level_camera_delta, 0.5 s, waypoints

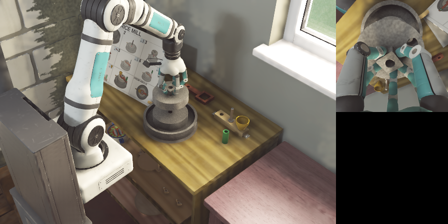R 13 1009 1307, -1 100 -2, 76 2 65, 31, tips 0 -31 146, 24 -9 147, 9 18 145, -9 18 144, -24 -9 147. Base. Camera 1199, 0 66 76, 100 0 0

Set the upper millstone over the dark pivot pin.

R500517500502500499486t500533479i457511465m502466481r497467482l544511465
